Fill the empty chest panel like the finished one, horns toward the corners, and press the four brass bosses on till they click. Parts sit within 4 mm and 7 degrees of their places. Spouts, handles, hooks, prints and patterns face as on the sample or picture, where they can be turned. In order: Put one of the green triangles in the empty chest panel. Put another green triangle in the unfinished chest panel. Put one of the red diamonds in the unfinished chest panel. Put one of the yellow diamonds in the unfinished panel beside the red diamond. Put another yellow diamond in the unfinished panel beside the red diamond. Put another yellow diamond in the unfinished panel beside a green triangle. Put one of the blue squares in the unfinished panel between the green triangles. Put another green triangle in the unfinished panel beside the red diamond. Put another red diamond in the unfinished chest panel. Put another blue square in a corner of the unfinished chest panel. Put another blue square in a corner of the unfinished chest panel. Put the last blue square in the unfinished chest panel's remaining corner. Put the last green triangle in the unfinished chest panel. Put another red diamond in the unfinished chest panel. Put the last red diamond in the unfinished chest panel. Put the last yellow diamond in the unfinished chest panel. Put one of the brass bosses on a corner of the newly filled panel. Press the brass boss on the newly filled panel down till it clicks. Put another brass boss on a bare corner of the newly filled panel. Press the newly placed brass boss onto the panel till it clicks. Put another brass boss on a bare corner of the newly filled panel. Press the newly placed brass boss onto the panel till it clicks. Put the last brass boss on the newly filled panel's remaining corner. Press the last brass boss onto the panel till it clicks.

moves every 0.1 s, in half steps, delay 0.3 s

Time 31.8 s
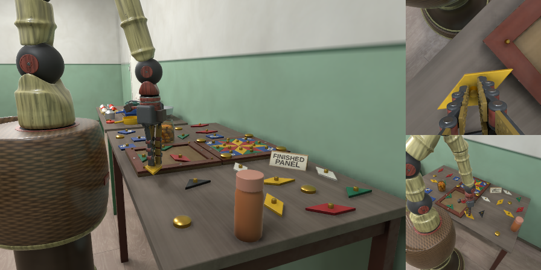C513 R463565477500600499534501594012e423399476

R511500604504512499500
R510508603503512500500
R510516597503512500500
R509526577503510500500
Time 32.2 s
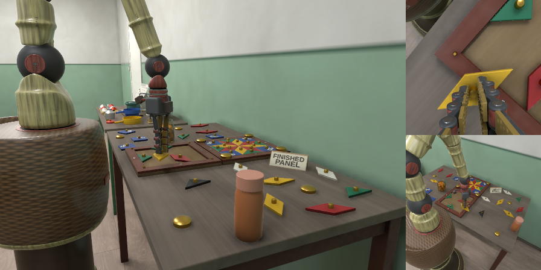C513 R466563499501600499542501591012e423399487

R506534556
R502532530
R498526510503502500500
R499512498
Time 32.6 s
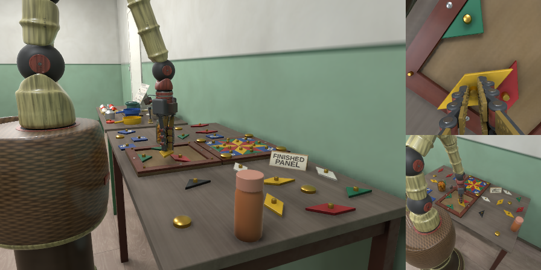C513 R469568516500600499547501588012e428404498

hold
hold
hold
R499502498500498500500
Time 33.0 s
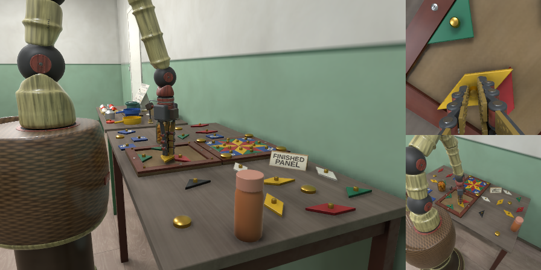C513 R469572517500600500548500588012e431407499

R499506498500496500500
R499508498
R499510498
R497510497
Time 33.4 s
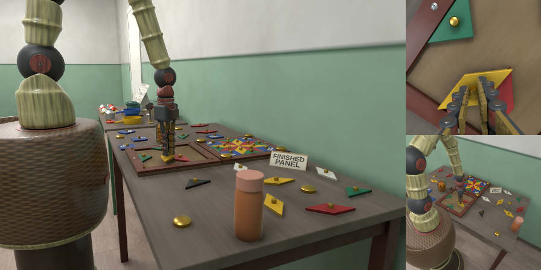C513 R469573517500600500547500588012e431408500

R497510497500500500510
hold
hold
hold
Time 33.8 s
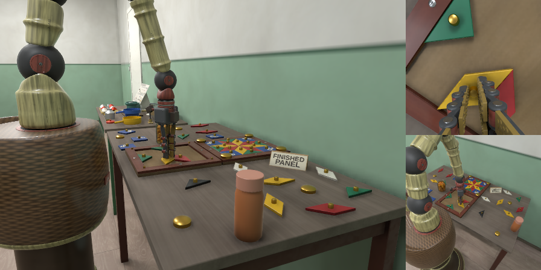C513 R469576517500600500547500588012e433409501

hold
hold
R499494498
R497484497
